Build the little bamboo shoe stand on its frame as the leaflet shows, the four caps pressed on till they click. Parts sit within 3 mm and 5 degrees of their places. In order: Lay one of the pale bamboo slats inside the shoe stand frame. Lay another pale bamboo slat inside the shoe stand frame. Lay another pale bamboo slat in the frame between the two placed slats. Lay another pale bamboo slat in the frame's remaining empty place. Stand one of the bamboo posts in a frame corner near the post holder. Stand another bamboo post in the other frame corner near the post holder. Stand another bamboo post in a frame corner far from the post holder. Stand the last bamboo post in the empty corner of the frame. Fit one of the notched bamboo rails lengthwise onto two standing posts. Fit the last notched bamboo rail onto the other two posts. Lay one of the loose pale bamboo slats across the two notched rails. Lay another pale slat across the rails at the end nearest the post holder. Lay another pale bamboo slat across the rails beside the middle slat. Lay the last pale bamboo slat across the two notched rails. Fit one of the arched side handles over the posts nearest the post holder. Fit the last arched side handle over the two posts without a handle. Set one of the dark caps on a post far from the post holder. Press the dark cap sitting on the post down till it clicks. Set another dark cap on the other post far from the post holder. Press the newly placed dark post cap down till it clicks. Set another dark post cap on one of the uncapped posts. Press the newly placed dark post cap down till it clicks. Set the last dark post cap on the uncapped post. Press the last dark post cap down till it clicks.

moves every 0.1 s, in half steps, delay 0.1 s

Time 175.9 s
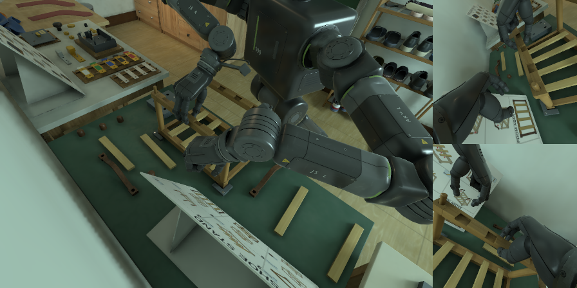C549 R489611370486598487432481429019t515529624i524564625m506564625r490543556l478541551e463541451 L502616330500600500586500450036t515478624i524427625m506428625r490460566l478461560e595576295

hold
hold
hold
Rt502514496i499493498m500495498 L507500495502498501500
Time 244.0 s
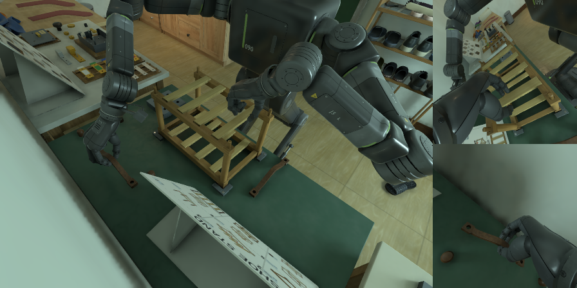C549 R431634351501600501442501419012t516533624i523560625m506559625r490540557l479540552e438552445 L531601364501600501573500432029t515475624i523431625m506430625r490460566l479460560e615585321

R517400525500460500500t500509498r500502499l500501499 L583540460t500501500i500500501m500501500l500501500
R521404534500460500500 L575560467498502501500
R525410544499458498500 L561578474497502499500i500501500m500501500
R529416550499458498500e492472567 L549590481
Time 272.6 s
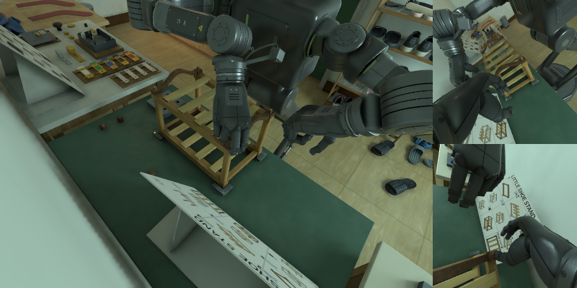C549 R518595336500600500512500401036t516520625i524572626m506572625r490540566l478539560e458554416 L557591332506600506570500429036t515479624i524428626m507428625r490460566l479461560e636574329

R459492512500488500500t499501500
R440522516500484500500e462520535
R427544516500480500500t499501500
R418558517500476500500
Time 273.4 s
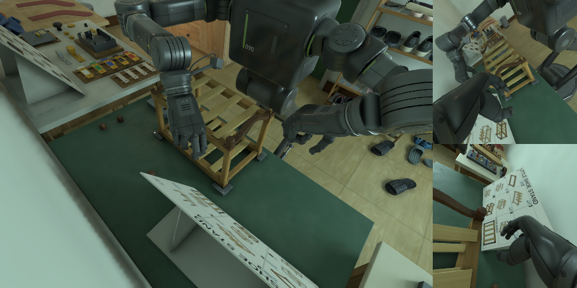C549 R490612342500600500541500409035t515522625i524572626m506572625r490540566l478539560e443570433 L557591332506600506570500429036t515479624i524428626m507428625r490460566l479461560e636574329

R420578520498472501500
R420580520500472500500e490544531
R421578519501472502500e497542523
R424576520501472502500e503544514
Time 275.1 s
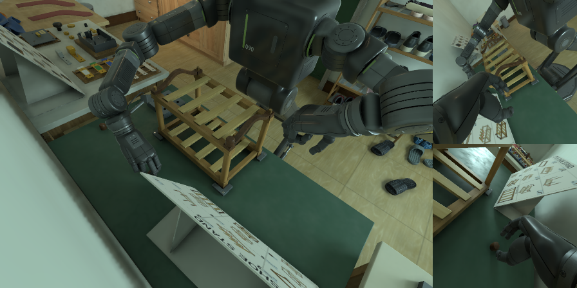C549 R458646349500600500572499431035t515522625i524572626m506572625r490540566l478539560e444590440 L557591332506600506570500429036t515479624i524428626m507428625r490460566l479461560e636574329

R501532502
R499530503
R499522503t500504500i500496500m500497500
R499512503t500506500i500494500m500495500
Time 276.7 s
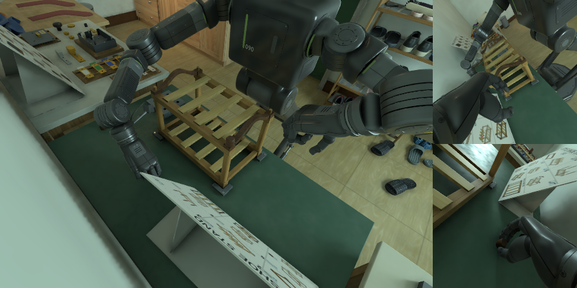C549 R458654349500600500572500431017t514530625i524562626m506562625r490540563l479539556e446594439 L557591332506600506570500429036t515479624i524428626m507428625r490460566l479461560e636574329

R499492503r500500497l500500498
R499484503r500500497l500500498
R499470503
R502458503r500501497l500501498
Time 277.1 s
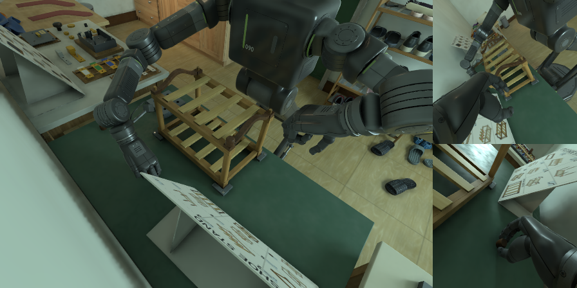C549 R458653349500600500572500431017t514530625i524562626m506562625r490540559l479539554e445593440 L557591332506600506570500429036t515479624i524428626m507428625r490460566l479461560e636574329

R505438504500496500500e486466503
R507416505500492500500e485454502
R514398508500490500500e485450502
R525390511500488500500t502511498r499501499l500501499e487450501
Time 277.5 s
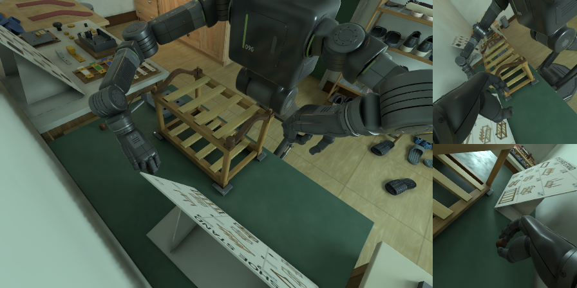C549 R459640350499600500575500433017t514530625i524562626m506562625r490541557l479540552e442585440 L557591332506600506570500429036t515479624i524428626m507428625r490460566l479461560e636574329

R538390515500486500500e488452502
R549396518499486498500e489454501
R561404523499486498500t502511497r500502499l500501500
R573412528500486500500
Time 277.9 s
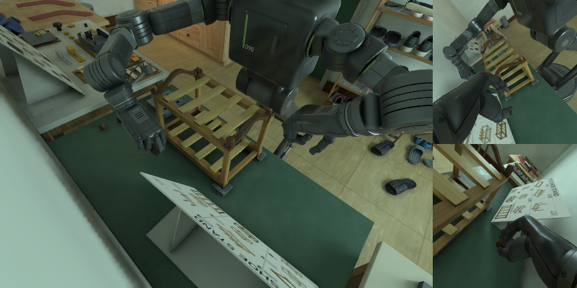C549 R468618352500600499580500441017t515530625i524562626m506562625r490542556l478541551e440575441 L557591332506600506570500429036t515479624i524428626m507428625r490460566l479461560e636574329

R582424532500486500500
R592434533502486499500
R598442534502486499500e505470488
R600452535502486499500e507470484
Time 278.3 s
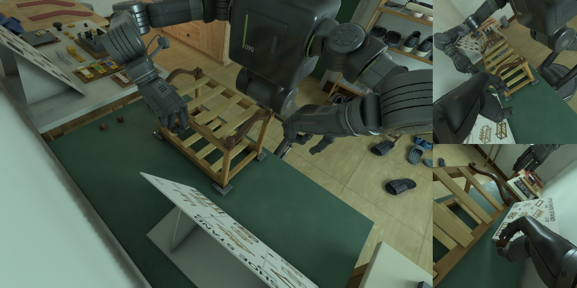C549 R485604358499600500586500449017t515530625i524562626m506562625r490543556l478542551e440569440 L557591332506600506570500429036t515479624i524428626m507428625r490460566l479461560e636574329

R603456536499486498500e511474478
R606462537499486498500e513480474
R605466535499486498500e518478467
R608470536500486500500
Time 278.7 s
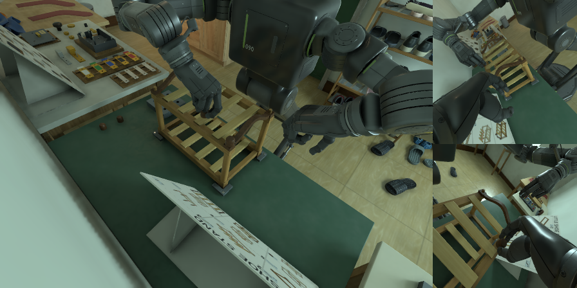C549 R506595365500600499590500457017t515530625i524562626m506562625r490543556l478542551e442564435 L557591332506600506570500429036t515479624i524428626m507428625r490460566l479461560e636574329

R609480535502486499500
R611488534500486500500
R609502530499486498500
R606514529499486498500e542492449
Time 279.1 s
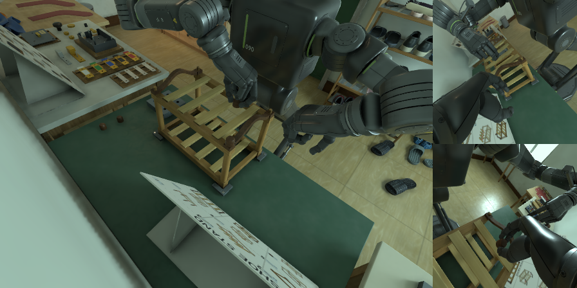C549 R528592371499600499594501466017t515530625i524562626m506562625r490543556l478542551e449561425 L557591332506600506570500429036t515479624i524428626m507428625r490460566l479461560e636574329

R595522526501488497500
R579522522500490500500
R556518514500492500500
R536512512
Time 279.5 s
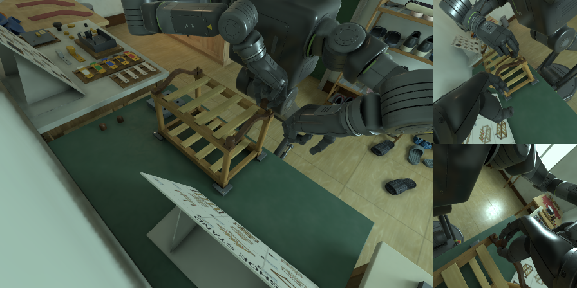C549 R546597376499600500597501474017t515530625i524562626m506562625r490543556l478542551e456561417 L558591332506600506570500429036t515479624i524428626m507428625r490460566l479461560e636574329

R520506507499498498500
hold
hold
hold
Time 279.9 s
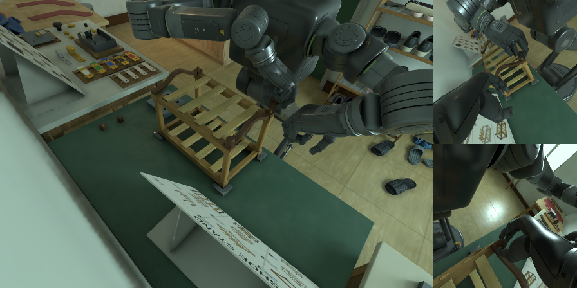C549 R550598377500600499597500476017t515530625i524562626m506562625r490543556l478542551e458561416 L557591332506600506570500429036t515479624i524428626m507428625r490460566l479461560e636574329

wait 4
R498498501
R497500499
R497500499
R498500501
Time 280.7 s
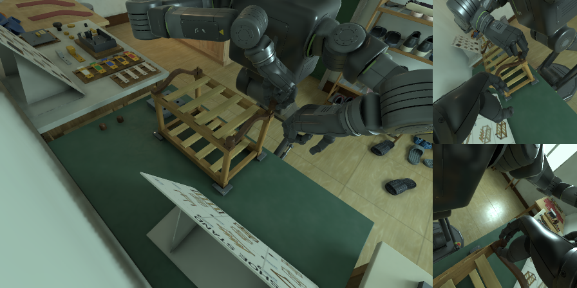C549 R550598376500600499597500476017t515530625i524562626m506562625r490543556l478542551e458562416 L558591332506600506570500429036t515479624i524428626m507428625r490460566l479461560e636574329

R499502503
R499506503
R499510503
R499510503
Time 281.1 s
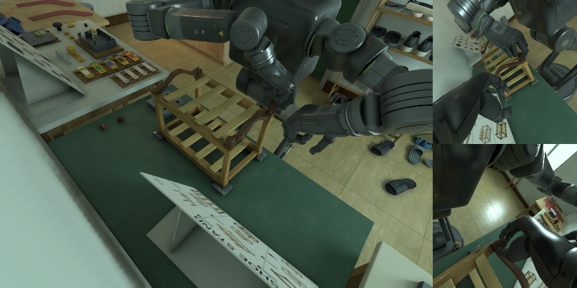C549 R549599376500600500597500476017t515530625i524562626m506562625r490543556l478542551e458563416 L558591332506600506570500429036t515479624i524428626m507428625r490460566l479461560e636574329

R499510503
R499510503
R499508503
hold
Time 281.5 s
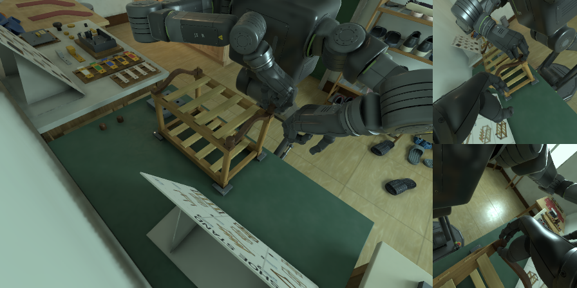C549 R549602376500600499597500476017t515530625i524562626m506562625r490543556l478542551e457564416 L558591332506600506570500429036t515479624i524428626m507428625r490460566l479461560e636574329

hold
hold
Rt502507498i499494498m500498499
R500496500t500502500i500498500m500499500
Rt500499500i500501500m500501500
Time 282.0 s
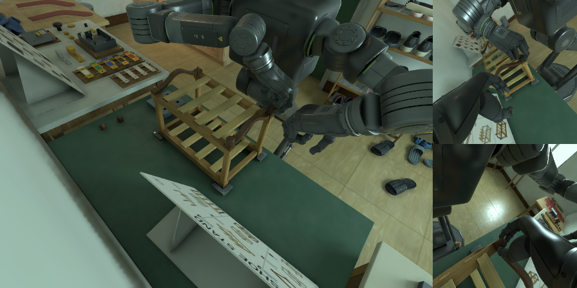C549 R549602376500600499597500476017t515530625i524562626m506562625r490543556l478542551e457564416 L558591332506600506570500429036t515479624i524428626m507428625r490460566l479461560e636574329

Rt500499500i500502500m500502500
Rt500499500i500502500m500502500
R499496503t500498500i500503500m500503500
R499490503t500495500i500507500m500506500r500499502l500499501
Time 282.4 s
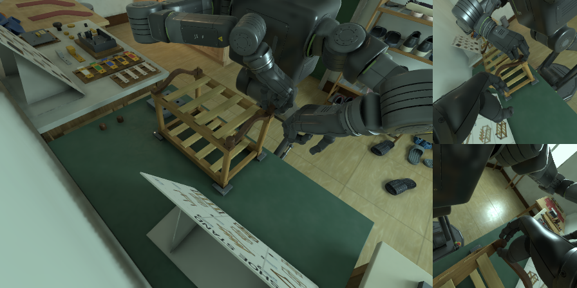C549 R549602376500600499597500476021t515528625i525564626m506564625r490543556l478542551e457564416 L558591332506600506570500429036t515479624i524428626m507428625r490460566l479461560e636574329

R499482503t500493499i499508499m500508500r500498504l501498503
R502474503502500499500m500505500r500497505l501497504
R505472502t500497499i499502499r500499506l501499505
R515478498
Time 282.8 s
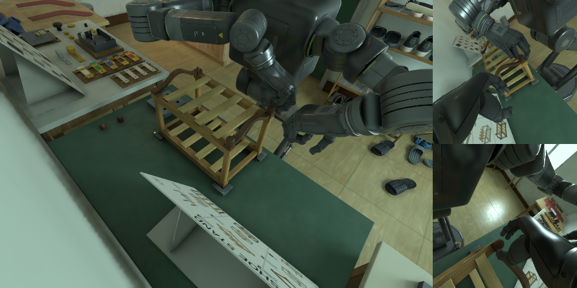C549 R550598376500600500597500476035t515522624i524572625m506572625r490540560l479539554e458562415 L557591332506600506570500429036t515479624i524428626m507428625r490460566l479461560e636574329

R526488497r500500504l500499503e522480483
R530496497l500500502e524478482
R524502498r500500502l500500502e520478486
R513506499e511486491
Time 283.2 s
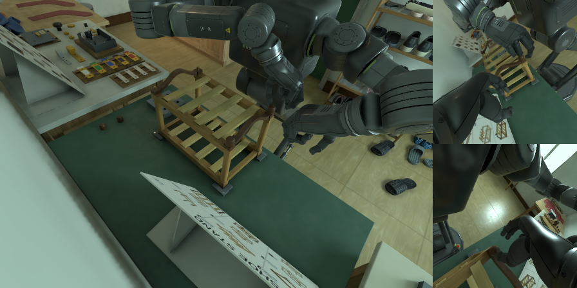C549 R555596375500600500597500476035t515521624i523572625m506572625r490540565l478539558e462558412 L558591332506600506570500429036t515479624i524428626m507428625r490460566l479461560e636574329

R503506501r500500501e505486497
R499510503e503484501
R499510503e501486502
R499514503t500500501e503486501
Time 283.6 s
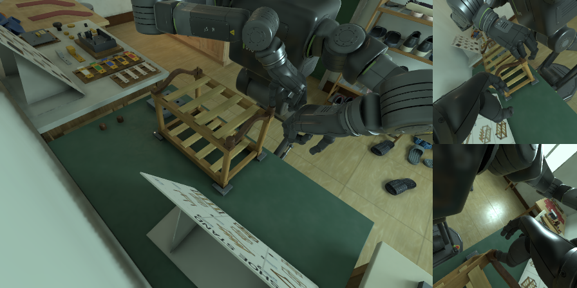C549 R556598375500600500597500476035t515521624i523572625m506572625r490540566l478539559e462555413 L557591332506600506570500429036t515479624i524428626m507428625r490460566l479461560e636574329

R499518503e502494499
R498518501e502498499
hold
Rt501500501
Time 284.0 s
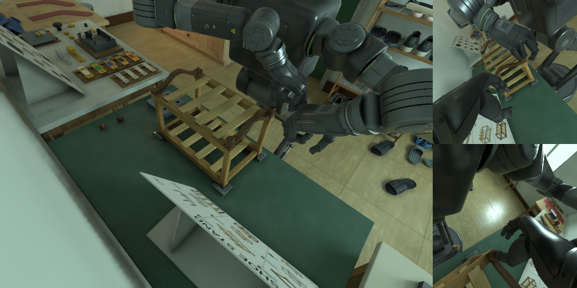C549 R556598375500600500597500476035t514522624i523572625m506572625r490540566l478539559e463552413 L558591332506600506570500429036t515479624i524428626m507428625r490460566l479461560e636574329

hold
hold
R497508502e498502501
R497498502e500484504
R490482499499502498500e496478509
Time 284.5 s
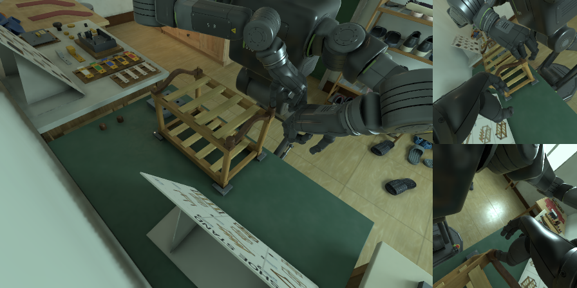C549 R556598375499600500597501476035t515522625i523572625m506572625r490540566l478539559e463550413 L558591332506600506570500429036t515479624i524428626m507428625r490460566l479461560e636574329

R479466496499508498500t501499500e491484512
R452464493499514498500t500500499e472488527
R427472489499520498500
R403482486500526500500
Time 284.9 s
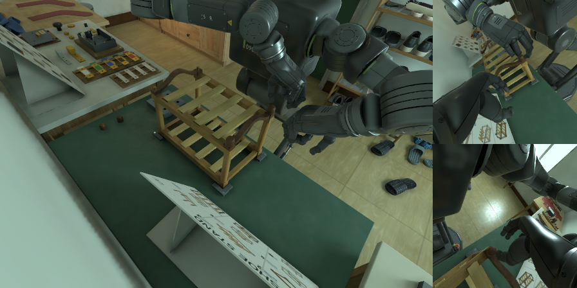C549 R550592373500600500595500469035t516522624i523572625m506572625r490540566l478539559e457547419 L558591332506600506570500429036t515479624i524428626m507428625r490460566l479461560e636574329

R394492487500530500500
R389496487500530500500
R386498489500530500500
R385504492500530500500e456502569
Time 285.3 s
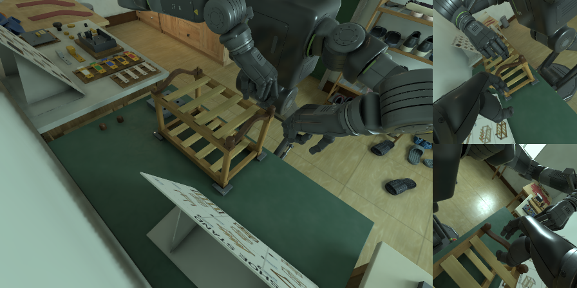C549 R528591370500600500587500451035t515522624i523572625m506572625r490540566l478539559e446549432 L557591332506600506570500429036t515479624i524428626m507428625r490460566l479461560e636574329

R387508495501530502500e461502568
R387512500501530502500e463508569
R387516504500530500500e467518567
R387520507500530500500e469520571
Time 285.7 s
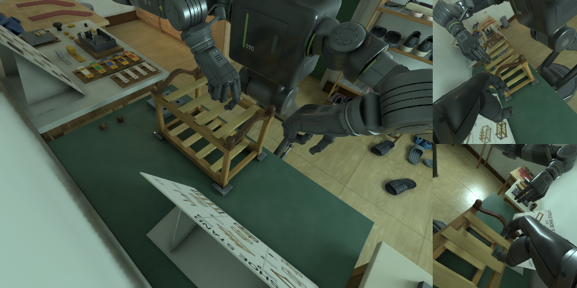C549 R506593369500600501575500434035t515522624i523572625m506572625r490540566l478539559e438551446 L557591332506600506570500429036t515479624i524428626m507428625r490460566l479461560e636574329

R389524510500530500500e476514567
R392528515501530502500e478516567
R397534521499530503500e481520568
R400538527498530501500e485520571
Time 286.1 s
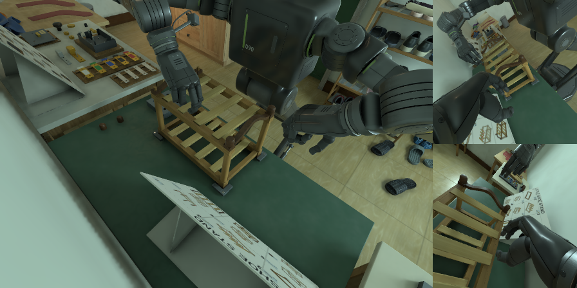C549 R483599371500600501559500419035t515522624i523572625m506572625r490540566l478539559e433555461 L557591332506600506570500429036t515479624i524428626m507428625r490460566l479461560e636574329

R400542531500530500500
R403546536500530500500
R405550540500530500500
R410552544501530502500
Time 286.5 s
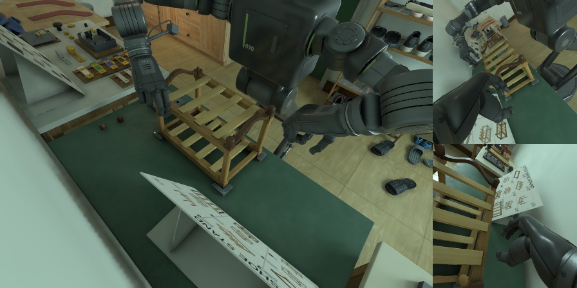C549 R463608377501600500541500409035t515522624i523572625m506572625r490540566l478539559e431560475 L557591332506600506570500429036t515479624i524428626m507428625r490460566l479461560e636574329

R412554548501530502500
R416556550500530500500e503518567
R418558553498530501500
R420556557499530503500
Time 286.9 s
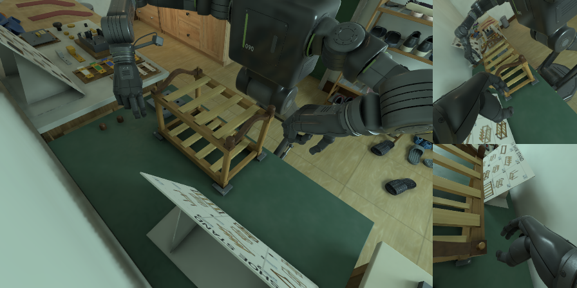C549 R446619386501600501520500402035t515522624i523572625m506572625r490540566l478539559e432564488 L557591332506600506570500429036t515479624i524428626m507428625r490460566l479461560e636574329

R423556559501530502500
R426560565500530500500
R431560564500530500500
R434560567500530500500
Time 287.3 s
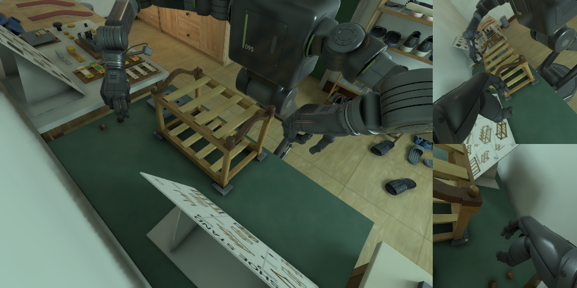C549 R430631398500600500500500400035t515522624i523572625m506572625r490540566l478539559e435568500 L557591332506600506570500429036t515479624i524428626m507428625r490460566l479461560e636574329

R440556561500528500500e515508542
R449548556500524500500e513504534
R461538545500518500500e510502526
R473526534501512502500
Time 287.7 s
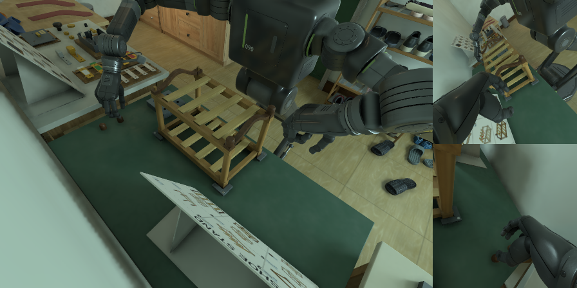C549 R419642410501600500481500402035t515522624i523572625m506572625r490540566l478539559e437570507 L557591332506600506570500429036t515479624i524428626m507428625r490460566l479461560e636574329

R484514521501508502500
R493506508
hold
hold
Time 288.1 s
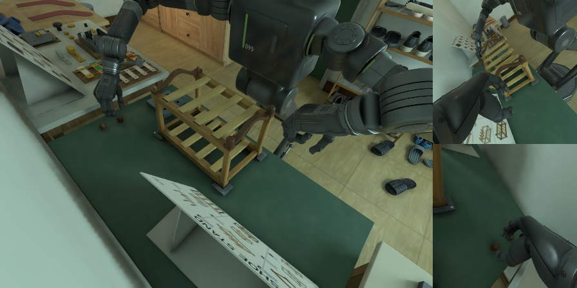C549 R416645414500600500476501403035t515522624i523572625m506572625r490540566l478539559e438570508 L557591332506600506570500429036t515479624i524428626m507428625r490460566l479461560e636574329

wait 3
R502498499
R502498496
hold
hold
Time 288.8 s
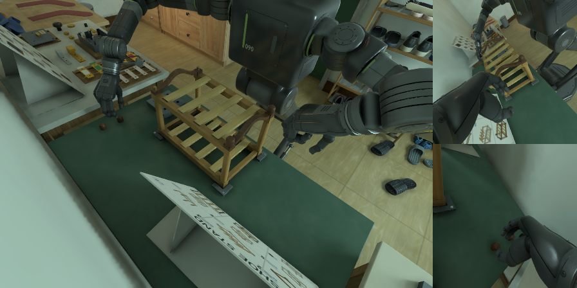C549 R416645413500600501477501403035t515522624i523572625m506572625r490540566l478539559e438570508 L557591332506600506570500429036t515479624i524428626m507428625r490460566l479461560e636574329

hold
R499510503
R499522503498502501500
R499532503
